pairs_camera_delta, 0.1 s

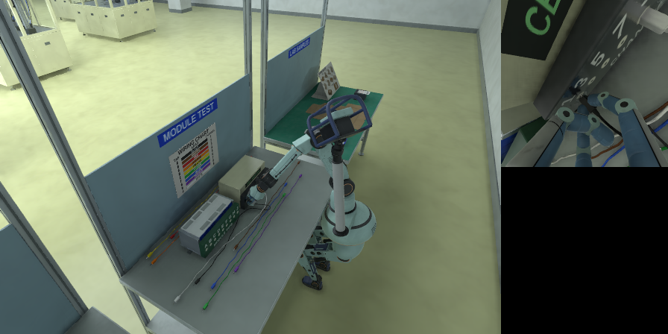R -8 208 1837, -46 54 70, 78 62 3, 20, tips 0 28 100, 11 8 144, -11 4 144. Base. Camera 1350, -1 -79 -61

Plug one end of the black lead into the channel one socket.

position x=+4 y=+3 z=+1 rotation rx=+0.1 ry=-0.1 rz=+0.2 grip=-16 thumb thumb_x=+0 thumb_y=+0 thumb_z=+0 index index_x=-16 index_y=-9 index_z=-9 middle middle_x=+18 middle_y=-6 middle_z=-10 | base forward=+0 left=+0 turn_left=+0.0
